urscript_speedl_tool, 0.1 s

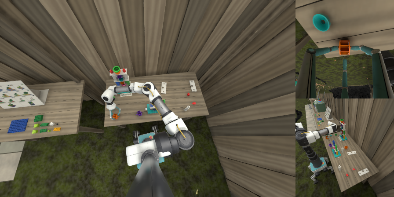R -342 1020 199, -4 92 -39, 82 -20 -54, 52, tips 0 -33 199, 28 16 199, -28 16 199. Base. Camera 1081, 0 93 36, 100 0 0

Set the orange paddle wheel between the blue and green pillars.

speedl(in_tool([0.003, 0.001, 0.005, 0.00, 0.00, 0.00]), a=5)
rq_move(174)
set_thumb([0.000, 0.000, 0.000])
set_index([0.000, 0.000, 0.000])
set_middle([0.000, 0.000, 0.000])
set_base([0.000, 0.000, 0.00])
